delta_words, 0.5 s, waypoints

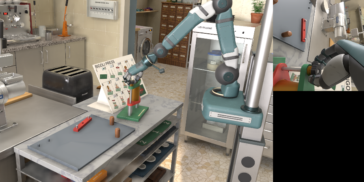R 0 459 1458, -20 87 46, -91 1 -41, 21, tips 14 28 124, 24 63 126, 6 65 125. Base. Camera 670, 2 33 94, 100 -6 0

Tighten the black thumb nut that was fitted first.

R left 2 up 2 tipnear 12 cw 13 tipright 3 close 15t504530488i497484494m500486494 B500500500
